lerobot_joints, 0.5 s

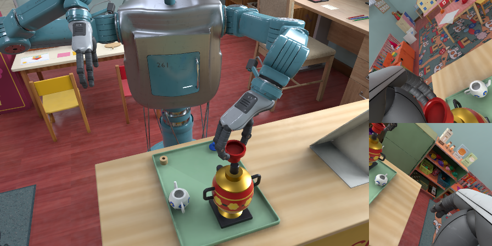R joints 114 64 -56 138 90 -105 71, 406 -242 309, 0 0 -100, 100 0 0, 96, tips 15 -12 123, 21 106 124, 4 106 125. L joints 112 19 -83 47 109 -70 -33, 686 106 241, 0 -1 -100, -50 86 -1, 45, tips 15 -16 124, 21 -75 125, 4 -76 125. Torso joints 195. Base. Camera 1152 -32 682, -79 5 -61, 9 100 -3
{"right_j1.pos": 114.2, "right_j2.pos": 63.8, "right_j3.pos": -56.1, "right_j4.pos": 137.8, "right_j5.pos": 89.8, "right_j6.pos": -105.1, "right_j7.pos": 70.5, "right_grip.pos": 100, "right_thumb_x.pos": 15.0, "right_thumb_y.pos": -12.0, "right_thumb_z.pos": 123.1, "right_index_x.pos": 21.2, "right_index_y.pos": 105.6, "right_index_z.pos": 124.3, "right_middle_x.pos": 4.0, "right_middle_y.pos": 106.3, "right_middle_z.pos": 125.3, "left_j1.pos": 111.6, "left_j2.pos": 18.7, "left_j3.pos": -83.3, "left_j4.pos": 46.8, "left_j5.pos": 109.2, "left_j6.pos": -70.2, "left_j7.pos": -32.6, "left_grip.pos": 47, "left_thumb_x.pos": 15.0, "left_thumb_y.pos": -15.5, "left_thumb_z.pos": 124.4, "left_index_x.pos": 21.5, "left_index_y.pos": -74.6, "left_index_z.pos": 125.3, "left_middle_x.pos": 4.5, "left_middle_y.pos": -75.8, "left_middle_z.pos": 125.4, "t1.pos": 195.0, "forward.pos": 0.0, "left.pos": 0.0, "turn_left.pos": 0.0}

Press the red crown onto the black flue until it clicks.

{"right_j1.pos": 114.2, "right_j2.pos": 63.8, "right_j3.pos": -56.1, "right_j4.pos": 137.7, "right_j5.pos": 89.8, "right_j6.pos": -105.1, "right_j7.pos": 70.5, "right_grip.pos": 100, "right_thumb_x.pos": 15.0, "right_thumb_y.pos": -12.0, "right_thumb_z.pos": 123.1, "right_index_x.pos": 21.2, "right_index_y.pos": 105.6, "right_index_z.pos": 124.3, "right_middle_x.pos": 4.0, "right_middle_y.pos": 106.3, "right_middle_z.pos": 125.3, "left_j1.pos": 110.5, "left_j2.pos": 18.6, "left_j3.pos": -83.2, "left_j4.pos": 45.9, "left_j5.pos": 108.7, "left_j6.pos": -69.7, "left_j7.pos": -34.3, "left_grip.pos": 31, "left_thumb_x.pos": 16.6, "left_thumb_y.pos": -33.5, "left_thumb_z.pos": 121.4, "left_index_x.pos": 20.8, "left_index_y.pos": -64.4, "left_index_z.pos": 123.5, "left_middle_x.pos": 4.7, "left_middle_y.pos": -69.4, "left_middle_z.pos": 124.0, "t1.pos": 195.1, "forward.pos": 0.0, "left.pos": 0.1, "turn_left.pos": 0.0}
